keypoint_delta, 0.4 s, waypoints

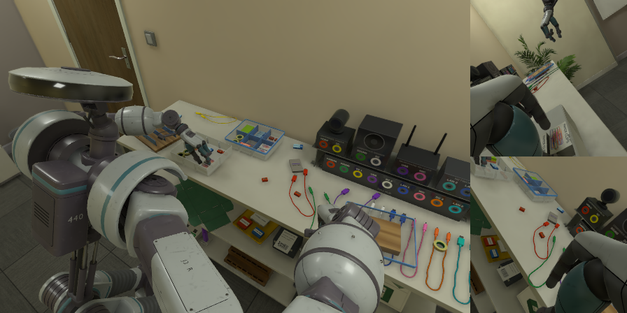R 239 779 510, 1 100 0, 10 0 100, 19, tips 21 31 153, 23 86 155, 9 55 93. L -193 903 1028, 32 92 -23, -76 39 52, 25, tips 21 -27 153, 22 -90 155, 9 -54 93. Base. Camera 943, -3 65 76, 100 5 0

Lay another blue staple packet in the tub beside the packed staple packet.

R500499500500501504499501495t500500500i499500500m500500500 L500450512487503514487514526t500495500i501504500m500500500 B499500500
